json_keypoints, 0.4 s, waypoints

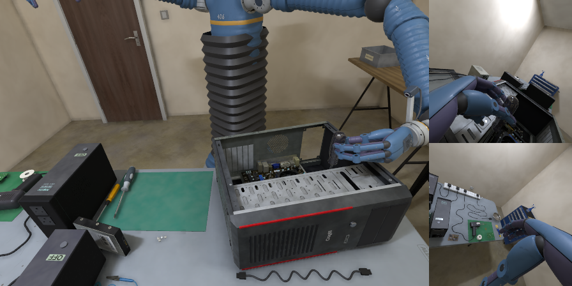R 870 13 627, 0 0 -100, 100 0 0, 116, tips 15 -27 139, 23 111 142, 6 111 142, -11 112 137. L 515 909 240, 38 -88 -29, -92 -38 -5, 28, tips 15 -19 145, 24 -63 142, 6 -62 141, -10 -36 58. Camera 1057 1096 598, -50 -67 -55, -76 64 -9
{"right": {"points": [870.7, 12.9, 746.7, 802.1, 12.5, 626.9, 938.3, 12.6, 626.4], "thumb": [15.0, -27.0, 138.7], "index": [23.0, 110.7, 142.2], "middle": [6.1, 111.0, 142.1], "ring": [-10.6, 111.5, 137.5]}, "left": {"points": [469.7, 1014.9, 274.4, 492.8, 900.2, 238.3, 537.5, 918.6, 240.8], "thumb": [14.8, -18.9, 145.2], "index": [23.8, -62.6, 141.8], "middle": [6.0, -62.0, 141.4], "ring": [-9.6, -36.0, 58.1]}}

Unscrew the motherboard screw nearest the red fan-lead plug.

{"right": {"points": [870.6, 12.5, 746.8, 802.1, 12.2, 627.1, 938.3, 12.3, 626.5]}, "left": {"points": [469.8, 1014.2, 272.3, 499.5, 902.3, 236.6, 530.9, 915.2, 238.3], "thumb": [16.8, -37.1, 144.7], "index": [22.4, -52.7, 137.9], "middle": [6.0, -52.0, 137.4]}}
